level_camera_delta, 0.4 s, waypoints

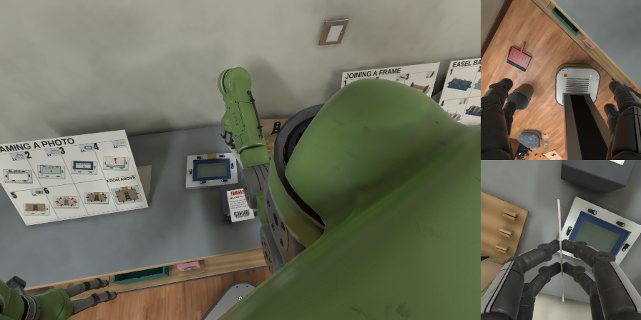R -16 660 544, 0 100 -4, -88 -2 -47, 0, tips 18 -6 146, 18 7 146, -18 7 146, -18 -6 146. L -352 599 5, 0 100 0, 67 0 75, 126, tips 18 74 147, 18 -74 147, -18 -74 147, -18 74 147. Base. Head -48 55. Camera 804, 0 82 58, 100 0 0

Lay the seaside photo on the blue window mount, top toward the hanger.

R429504457492406503500t500508496i500487495m500487495r500513494 L500500500500500500500 B500500500 E501500
